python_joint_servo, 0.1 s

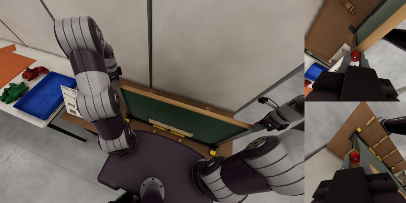R joints 35 24 8 108 -1 40 90, 370 -404 1239, -1 0 -100, -83 56 0, 30. L joints 34 20 14 106 0 40 -89, 369 396 1240, 0 0 -100, -82 -57 0, 29. Torso joints 964. Base. Camera 3 23 1824, 47 18 -86, 35 -93 0
right.servo_j([0.603, 0.422, 0.133, 1.893, -0.010, 0.695, 1.574])
right.gripper.move(0.030)
left.servo_j([0.591, 0.348, 0.247, 1.850, 0.001, 0.697, -1.559])
left.gripper.move(0.029)
torso.move(0.964)
base.move(0.000, 0.000, 0.000)

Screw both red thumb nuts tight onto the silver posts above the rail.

right.servo_j([0.602, 0.424, 0.143, 1.886, -0.007, 0.694, 2.061])
right.gripper.move(0.000)
left.servo_j([0.591, 0.353, 0.255, 1.844, 0.000, 0.691, -2.037])
left.gripper.move(0.000)
